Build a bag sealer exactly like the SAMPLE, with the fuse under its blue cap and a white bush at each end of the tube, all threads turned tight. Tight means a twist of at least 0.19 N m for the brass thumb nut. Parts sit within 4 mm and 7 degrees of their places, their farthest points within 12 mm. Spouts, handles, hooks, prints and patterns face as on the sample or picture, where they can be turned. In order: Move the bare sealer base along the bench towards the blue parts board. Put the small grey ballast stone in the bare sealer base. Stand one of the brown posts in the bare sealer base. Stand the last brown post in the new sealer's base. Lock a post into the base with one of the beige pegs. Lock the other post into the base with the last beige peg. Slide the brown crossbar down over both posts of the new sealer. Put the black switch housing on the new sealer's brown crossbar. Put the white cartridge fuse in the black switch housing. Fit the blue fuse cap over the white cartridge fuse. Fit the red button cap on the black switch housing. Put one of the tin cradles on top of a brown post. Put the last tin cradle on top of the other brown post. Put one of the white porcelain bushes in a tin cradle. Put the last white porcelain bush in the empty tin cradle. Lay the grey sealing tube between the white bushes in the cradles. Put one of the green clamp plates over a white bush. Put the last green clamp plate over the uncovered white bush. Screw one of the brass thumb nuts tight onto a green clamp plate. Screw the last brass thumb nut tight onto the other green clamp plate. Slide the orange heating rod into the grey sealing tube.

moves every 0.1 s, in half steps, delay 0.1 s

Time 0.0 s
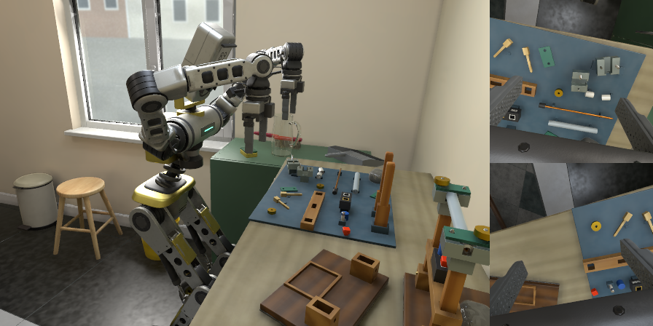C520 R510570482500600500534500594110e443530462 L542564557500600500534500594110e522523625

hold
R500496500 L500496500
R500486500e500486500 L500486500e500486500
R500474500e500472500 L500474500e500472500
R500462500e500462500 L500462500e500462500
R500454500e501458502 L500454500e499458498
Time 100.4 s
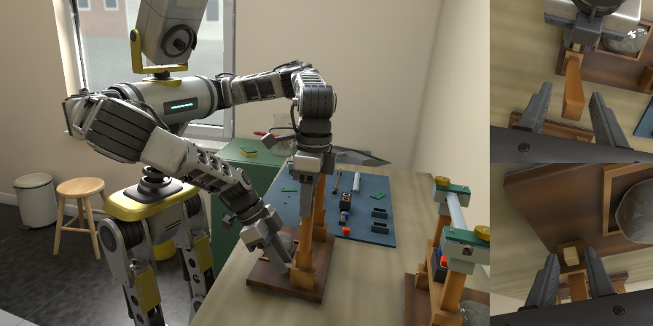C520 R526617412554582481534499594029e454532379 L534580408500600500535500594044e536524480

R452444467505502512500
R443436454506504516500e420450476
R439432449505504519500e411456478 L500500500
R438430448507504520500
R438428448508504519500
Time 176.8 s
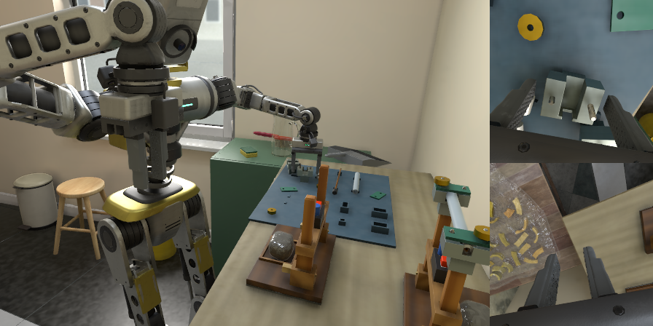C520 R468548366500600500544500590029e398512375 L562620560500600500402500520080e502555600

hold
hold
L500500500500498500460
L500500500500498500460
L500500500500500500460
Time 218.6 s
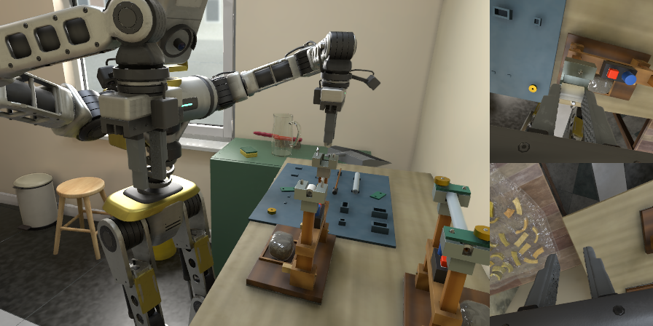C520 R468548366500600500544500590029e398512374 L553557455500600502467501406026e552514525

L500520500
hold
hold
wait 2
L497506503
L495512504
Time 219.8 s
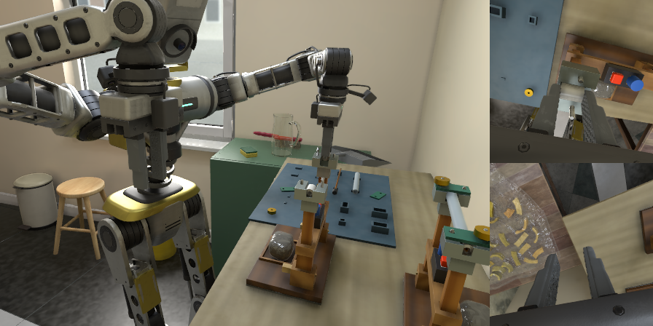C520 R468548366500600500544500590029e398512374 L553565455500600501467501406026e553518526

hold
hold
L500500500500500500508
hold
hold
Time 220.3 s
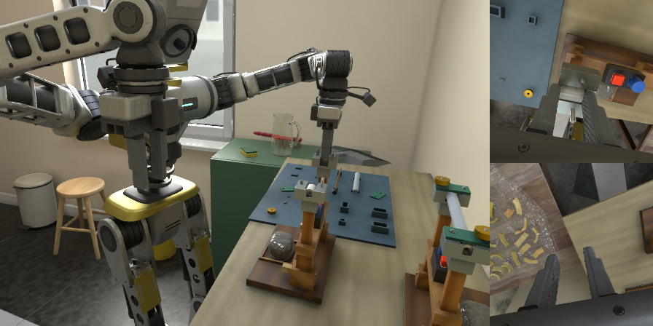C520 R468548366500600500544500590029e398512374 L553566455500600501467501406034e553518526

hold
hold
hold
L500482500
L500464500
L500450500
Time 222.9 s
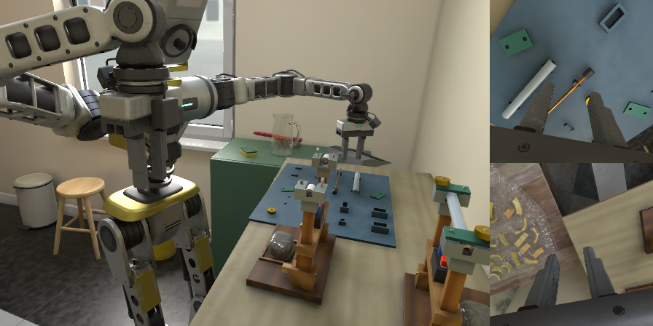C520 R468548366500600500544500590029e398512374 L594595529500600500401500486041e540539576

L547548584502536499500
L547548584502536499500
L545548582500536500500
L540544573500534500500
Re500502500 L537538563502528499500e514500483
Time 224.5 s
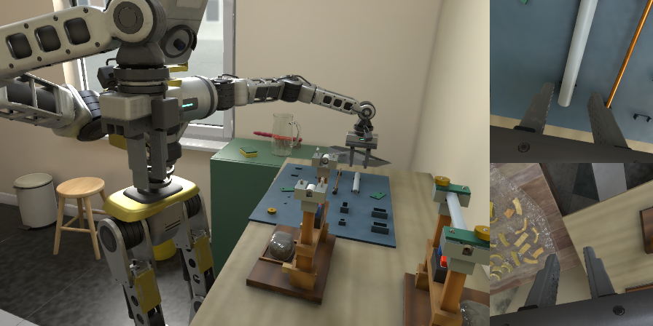C520 R468548366500600500544500590029e399512374 L612613562500600501406500533041e543542573

L502536496498500501500
L503538497497500500500
L502538499
L500532500
L500520500
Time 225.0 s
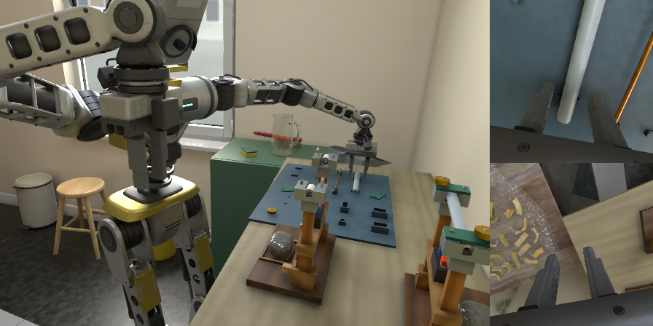C520 R468548366500600500544500590029e399512374 L613623561500600500406500533041e545545570

L500510500
hold
hold
L500500500500500500474
hold
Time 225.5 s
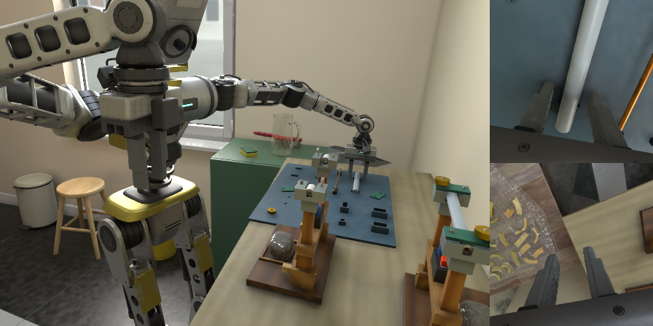C520 R468548366500600500544500590029e399512374 L612626561500600500406500533041e545546569

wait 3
L500500500500500500496
hold
hold
L500482500
L500462500
L499438498
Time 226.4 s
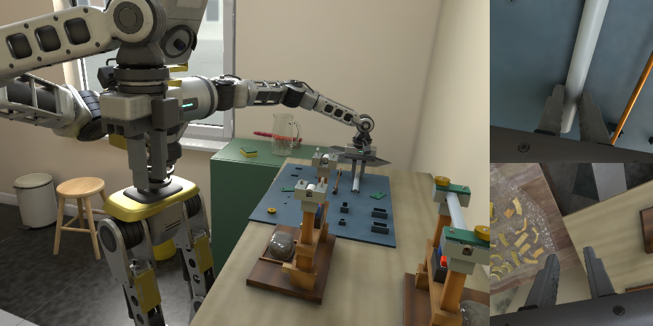C520 R468548366500600500544500590029e399512374 L613625561500600500406500533018e545545570

L497418497
L493408485
L486410470
L475418451
L466428435
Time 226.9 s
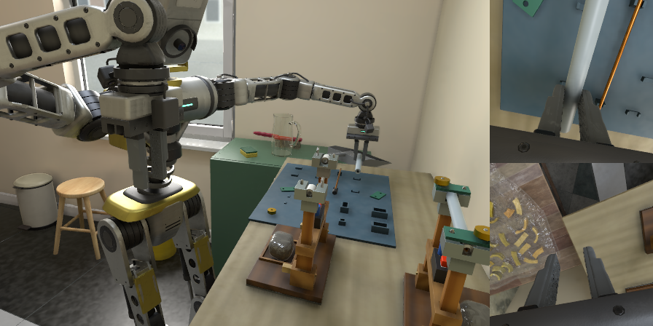C520 R468548366500600500544500590029e399512374 L611603558501600500406501533018e541540575

L460436424
L456442419
L456446419
L458446418
L458444418e511480483
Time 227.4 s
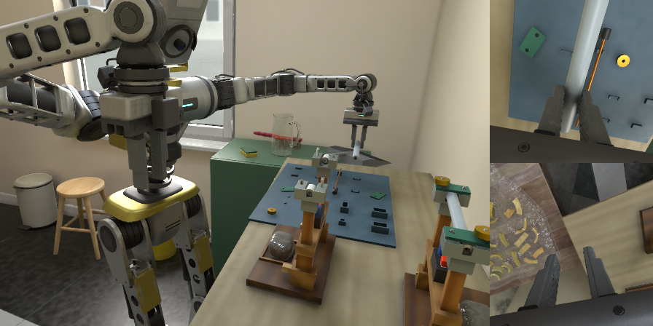C520 R468548366500600500544500590029e399512374 L599584535501600500406501533018e540537576

L458444418500502503500e515476477
L455446418e518478472
L456446419e518478469
L458448418e520472462
L456452414
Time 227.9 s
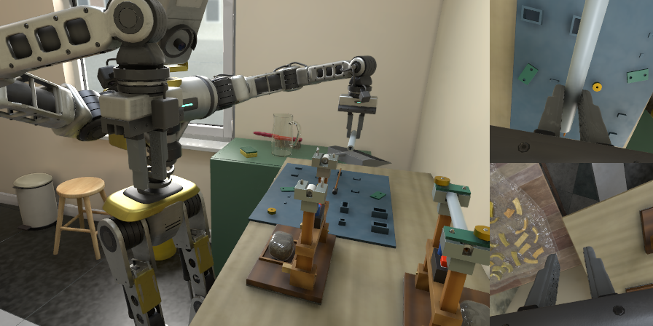C520 R468548366500600500544500590029e398512374 L588570515500600500406500534018e544532570

L454458411
L451466411
L451474411
L451482408
L450486406e513470432
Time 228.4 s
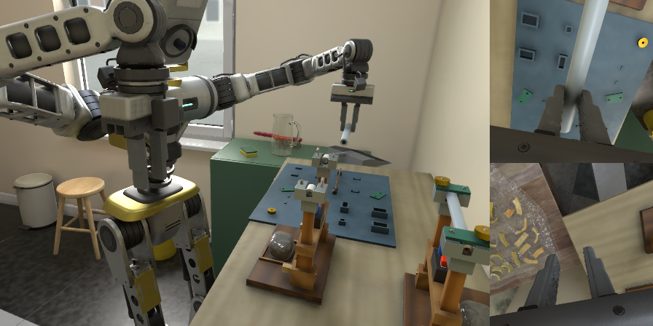C520 R468548366500600500544500590029e398512374 L575560491500600501406500534018e550524555

L450488406499502498500
L450488406
L450490406
L450490406498500501500
L450492406
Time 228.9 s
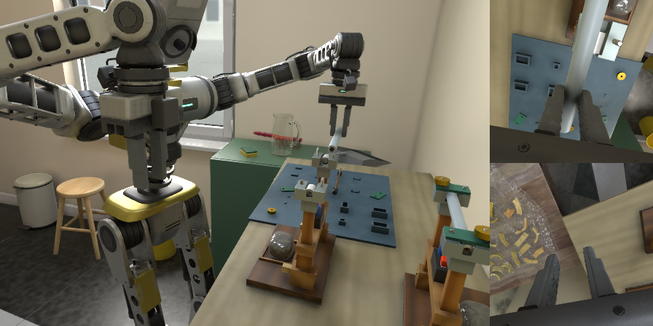C520 R468548366500600500544500590029e399512374 L561556464501600501406500535018e553518534

L452496412
L457504421e485488426
L470518442e489496449
L482530466
L493536485
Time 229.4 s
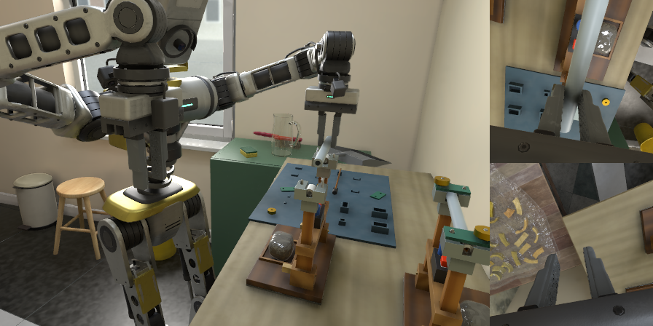C520 R468548366500600500544500590029e399512374 L549558441500600500406500535018e550515512

L499534496
L500520500
hold
hold
hold
hold
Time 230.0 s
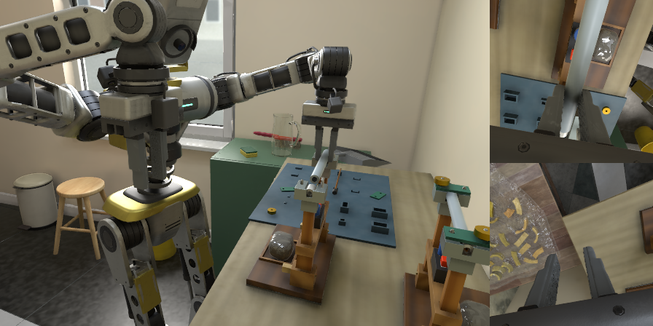C520 R468548366500600500544500590029e399512374 L548564440500600500406500535018e551517512

L500494506
L496490508
L497492505
L498496501
hold
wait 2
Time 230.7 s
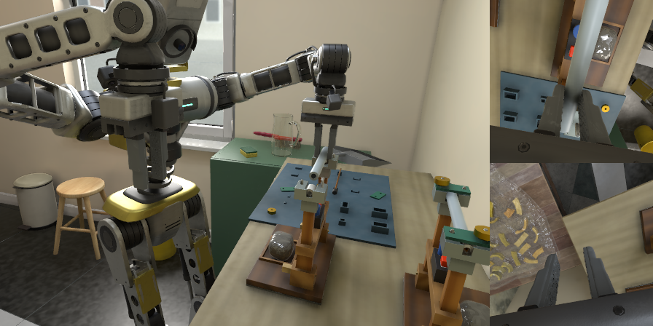C520 R468548366500600500544500590029e399512374 L548563441500600500406500535018e551517513

L499500498497500503500
L499500498494500502500
L499500498493500504500
L499502498493500504500
L499506498494500502500
L499508498496500501500
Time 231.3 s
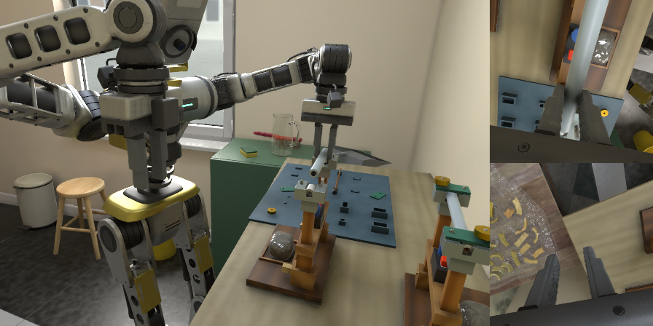C520 R468548366500600500544500590029e399512374 L548563441498600495406499535018e552518515

L498512501
L501514504
L504512505502500499500
L504506505504500499500
L500504503504500499500
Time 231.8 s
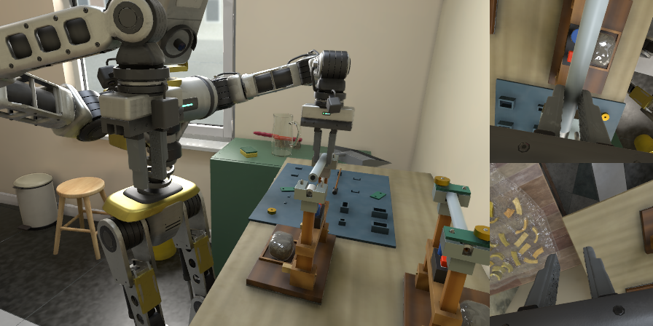C520 R468548366500600500544500590029e399512374 L548566441498600494406500535018e553520516

L498504501506500498500
L500508500506500498500
L500508500506500498500
L500510500
L500512500
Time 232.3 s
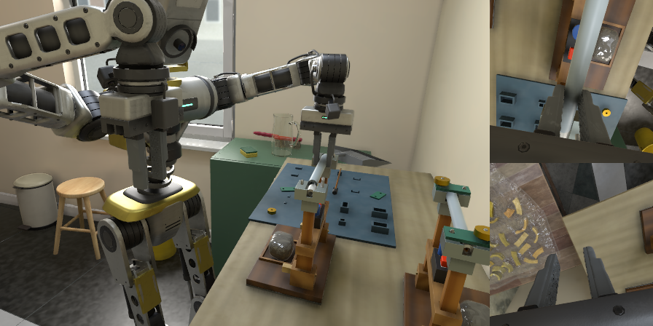C520 R468548366500600500544500590029e399512374 L548568442500600500406500535018e552519514

L500510500500500500500
L500504500
hold
hold
L500500500
L498500501500500500515
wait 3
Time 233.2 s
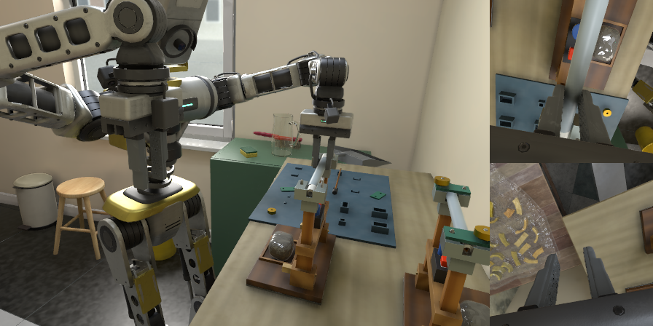C520 R468548366500600500544500590029e399512374 L548570442500600500406500535018e552520513

hold
hold
hold
hold
L500480500
L500460500
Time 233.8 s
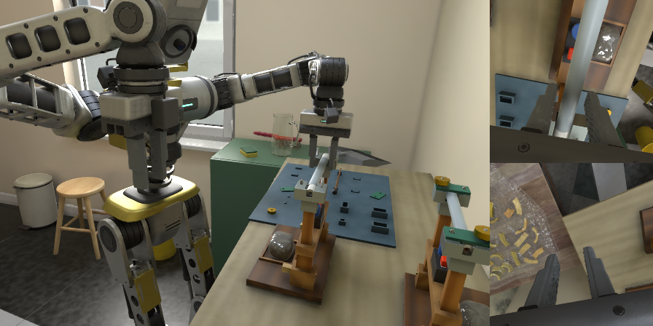C520 R468548366500600500544500590029e399512374 L547569442500600500406500535033e552520513

L500438500
L501426502
L508434509500502500500
L521456522500504500500
L539486543500506500500
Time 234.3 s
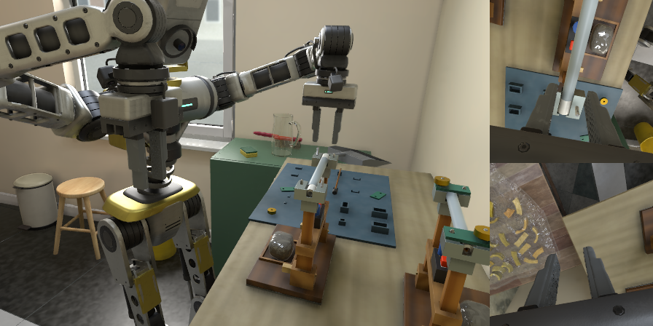C520 R468548366500600500544500590029e399512374 L549553443500600500407500536033e550514513

L551516561500508500500e515510558
L559538571501510502500
L562546574500510500500
L563550575502510499500
L563550575502510499523
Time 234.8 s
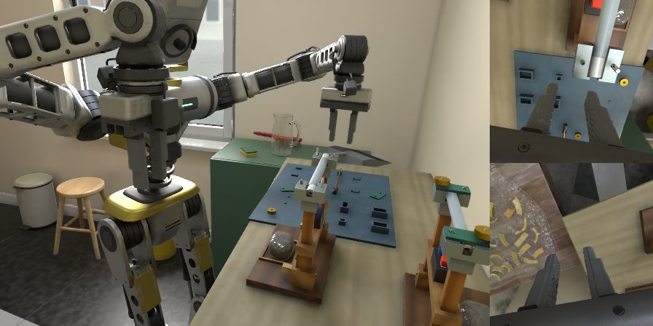C520 R468548366500600500544500590029e398512374 L564560461500600500410500544033e554518529

L562550574500510500500
L563550572500510500500
L564550574500510500500
L563550575500510500500e491520552
L563550575502510499500
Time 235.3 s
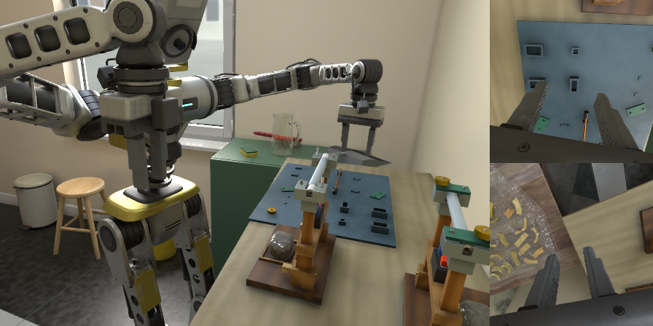C520 R468548366500600500544500590029e398512374 L581574482500600500415500552056e554528546

L562550574502510499500
L562550574500512500500
L564550574500512500500
L564550574500510500500
L562550574500510500500
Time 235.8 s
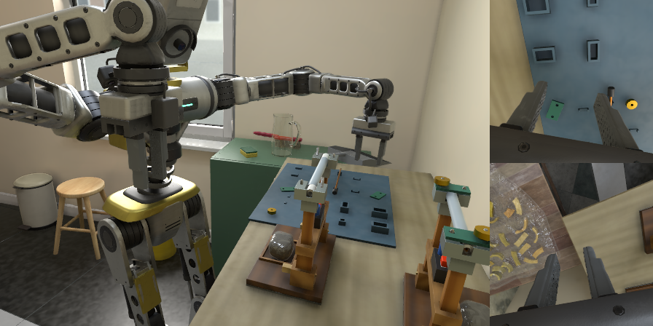C520 R468548366500600500544500590029e398512374 L601589504499600500421499561056e551535557

L562550574500510497500
L562550574500510497500
L562552574500510500500
L558556566500510500500
L544558549502508499500
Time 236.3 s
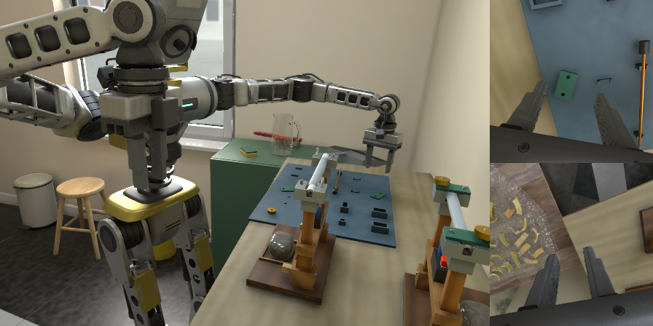C520 R468548366500600500544500590029e398512374 L616602523500600500427500568056e552539556

L529556531502506499500
L514548514
L504538502
L499522498
hold
